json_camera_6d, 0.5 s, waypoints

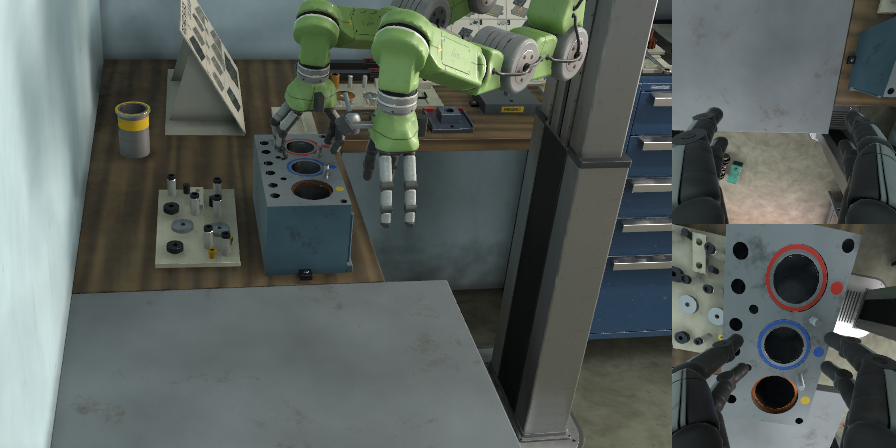R -57 -152 1863, -9 81 58, 94 -13 33, 86, tips 19 -51 146, 18 51 147, -18 51 147, -18 -51 146. L 81 -46 1513, -6 86 51, -15 -51 84, 126, tips 18 74 147, 18 -74 147, -18 -74 147, -18 74 147. Base. Camera 1017, 6 -86 -51
{"right": {"position": [-0.057, -0.152, 1.863], "rotation": [-0.339, -0.578, 0.743, 0.936, -0.128, 0.328], "gripper": 0.086, "thumb": [0.019, -0.051, 0.146], "index": [0.018, 0.051, 0.147], "middle": [-0.018, 0.051, 0.147], "ring": [-0.018, -0.051, 0.146]}, "left": {"position": [0.081, -0.046, 1.513], "rotation": [-0.986, 0.030, -0.162, -0.154, -0.513, 0.844], "gripper": 0.126, "thumb": [0.018, 0.074, 0.147], "index": [0.018, -0.074, 0.147], "middle": [-0.018, -0.074, 0.147], "ring": [-0.018, 0.074, 0.147]}, "base": [0.000, 0.000, 0.000]}

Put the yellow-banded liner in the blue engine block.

{"right": {"position": [-0.085, -0.215, 1.933], "rotation": [-0.337, -0.585, 0.738, 0.936, -0.126, 0.328], "gripper": 0.086, "thumb": [0.019, -0.051, 0.146], "index": [0.018, 0.052, 0.147], "middle": [-0.018, 0.051, 0.147], "ring": [-0.018, -0.051, 0.146]}, "left": {"position": [0.081, -0.046, 1.513], "rotation": [-0.986, 0.029, -0.163, -0.155, -0.512, 0.845], "gripper": 0.126, "thumb": [0.018, 0.074, 0.147], "index": [0.018, -0.074, 0.147], "middle": [-0.018, -0.074, 0.147], "ring": [-0.018, 0.074, 0.147]}, "base": [0.000, 0.000, 0.000]}
